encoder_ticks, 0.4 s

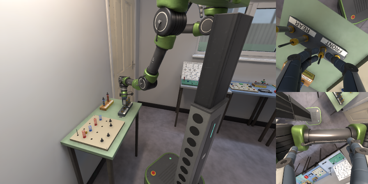R joints 3 81 130 2 110 -1, 250 -232 1642, 0 0 -100, 100 0 0, 126, tips 0 -75 146, 12 74 147, -12 74 147. L joints -3 16 65 -14 -109 -28, 525 212 903, 14 -7 -99, -86 49 -16, 16, tips 0 17 145, 12 -16 146, -12 -16 146. Torso joints 833. Base. Camera -365 775 1537, 70 -57 -43, -63 -78 2
2078,2966,3524,2069,3295,2032,126,0,-75,146,12,74,147,-12,74,147,2010,2229,2793,1885,810,1731,16,0,17,145,12,-16,146,-12,-16,146,833,0,0,2048

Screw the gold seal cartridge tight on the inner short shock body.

2078,2966,3524,2069,3295,2032,126,0,-75,146,12,74,147,-12,74,147,2058,2230,2793,2227,814,2401,16,0,17,145,12,-16,146,-12,-16,146,833,0,0,2048
